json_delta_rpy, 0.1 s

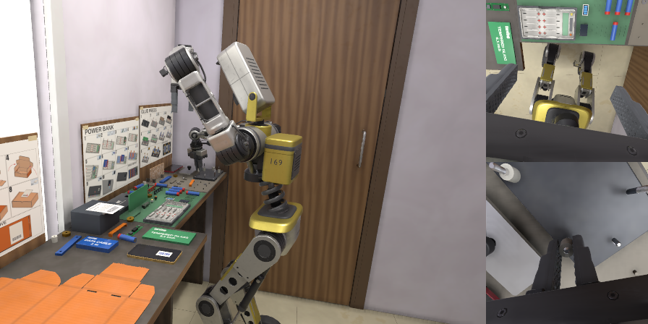R 507 -396 50, -6 -19 -98, -96 27 0, 15. L 334 69 420, 0 0 -100, 0 -100 0, 110. Base. Camera -343 1161 515, 34 -91 -23, -93 -37 7

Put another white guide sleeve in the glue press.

{"right": {"position": {"x": 0.2, "y": -0.1, "z": -5.5}, "grip": 0.08}}
